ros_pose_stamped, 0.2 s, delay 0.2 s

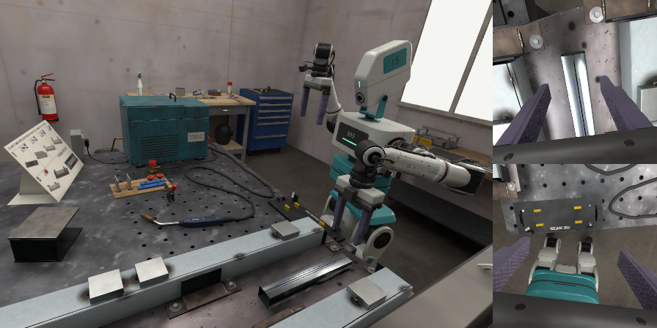R 372 -4 472, 0 0 -100, 0 -100 0, 128. L 462 449 232, 0 0 -100, -21 98 0, 72. Base. Camera 1009 995 719, -32 -86 -39, -95 31 10
right_pose: {position: {x: 0.3724, y: -0.0042, z: 0.4722}, orientation: {x: -1.000, y: 0.000, z: 0.000, w: 0.000}}
right_gripper: {position: 0.1280}
left_pose: {position: {x: 0.4615, y: 0.4490, z: 0.2318}, orientation: {x: 0.107, y: -0.994, z: -0.002, w: 0.000}}
left_gripper: {position: 0.0719}
base: {forward: 0.0000, left: 0.0000, turn_left: 0.000}

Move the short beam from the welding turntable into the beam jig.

left_pose: {position: {x: 0.4765, y: 0.4521, z: 0.2223}, orientation: {x: 0.107, y: -0.994, z: -0.002, w: 0.000}}
